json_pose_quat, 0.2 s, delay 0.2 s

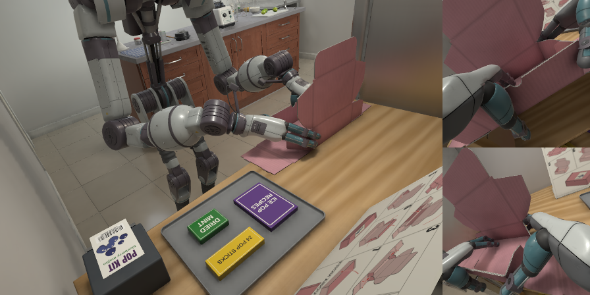R 660 55 923, 0 87 -50, 100 -1 -2, 119, tips 21 -28 143, 30 151 139, 6 149 143. L 641 199 878, 30 -2 -95, -95 7 -30, 119, tips 21 11 152, 30 -129 154, 5 -132 154. Base. Camera 1120 -558 1363, -68 49 -54, 65 75 -14
{"right": {"position": [0.660, 0.055, 0.923], "rotation": [0.358, -0.618, -0.607, -0.349], "gripper": 0.119, "thumb": [0.021, -0.028, 0.143], "index": [0.030, 0.151, 0.139], "middle": [0.006, 0.149, 0.143]}, "left": {"position": [0.641, 0.199, 0.878], "rotation": [0.104, -0.671, 0.725, -0.112], "gripper": 0.119, "thumb": [0.021, 0.011, 0.152], "index": [0.030, -0.129, 0.154], "middle": [0.005, -0.132, 0.154]}, "base": [0.000, 0.000, 0.000]}

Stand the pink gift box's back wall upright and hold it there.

{"right": {"position": [0.661, 0.056, 0.921], "rotation": [0.358, -0.618, -0.608, -0.348], "thumb": [0.021, -0.013, 0.149], "index": [0.029, 0.136, 0.146], "middle": [0.006, 0.139, 0.145]}, "left": {"position": [0.641, 0.199, 0.872], "rotation": [0.096, -0.672, 0.727, -0.104], "gripper": 0.118, "thumb": [0.021, 0.012, 0.152], "index": [0.030, -0.128, 0.154], "middle": [0.006, -0.128, 0.155]}}
